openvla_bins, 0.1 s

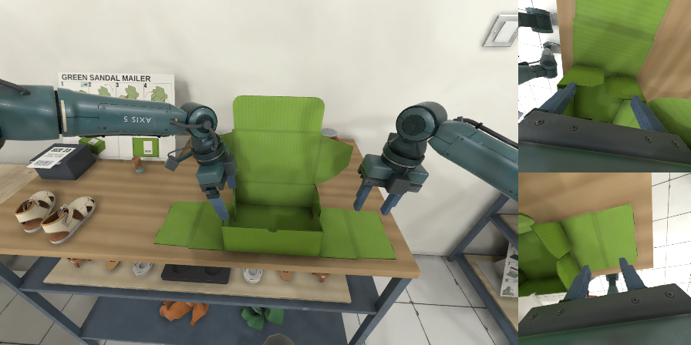R 254 77 533, -12 79 60, 99 15 0, 52. L -75 63 575, 21 78 59, 8 -61 79, 98. Base. Head 4 38. Camera 497, 0 -79 -61

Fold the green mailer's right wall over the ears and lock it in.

139 139 137 129 126 126 144 128 128 128 128 128 128 228 128 128 128 128 128
